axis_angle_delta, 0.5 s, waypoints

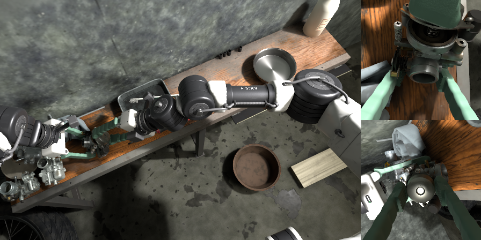R 743 246 94, 31 78 -54, -30 -46 -83, 45. L 763 322 27, -8 -34 -94, -97 22 0, 42. Camera 421 102 805, 35 -11 -93, -42 -91 -5

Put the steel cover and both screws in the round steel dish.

right position: 0.0 0.1 0.0; rotation: -0.94 0.33 0.01 1.6; gripper: 3.5
left position: -0.1 0.0 -0.4; rotation: -0.26 0.93 0.27 0.2; gripper: 3.3
